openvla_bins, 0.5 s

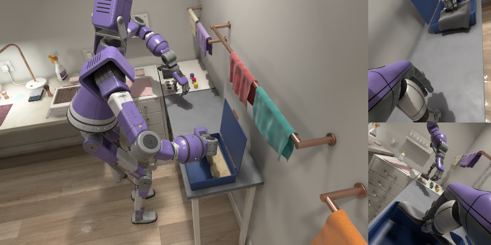R 66 92 1332, -6 42 90, -15 -90 41, 0, tips 16 38 126, 22 53 126, 4 52 126, -13 47 121. L -28 -190 1629, -5 70 71, -78 -47 41, 36, tips 15 -21 125, 21 -72 125, 4 -72 126, -13 -73 122. Base. Camera 1757, -6 -75 -65

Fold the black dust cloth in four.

129 134 123 130 127 128 0 128 128 128 128 128 128 128 128 128 128 128 128 128 128 128 128 128 128 95 128 128 128 128 128 128 128 128 128 128 128 128 128 128 128
